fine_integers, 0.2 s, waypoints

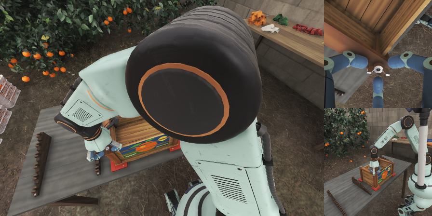R 304 344 184, 0 0 -100, -99 -10 0, 37, tips 0 -27 133, 23 13 132, -23 13 133. Base. Head -18 52. Camera 44 186 721, 59 -20 -79, -32 -95 0
30413,34433,18418,-23347,21017,3,3700,0,-2673,13256,2292,1296,13248,-2289,1319,13250,0,0,0,-3221,9052

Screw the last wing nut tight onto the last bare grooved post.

30433,34449,18415,-23529,20813,4,3750,0,-2666,13255,2343,1324,13240,-2276,1317,13258,-15,3,1,-3208,9050
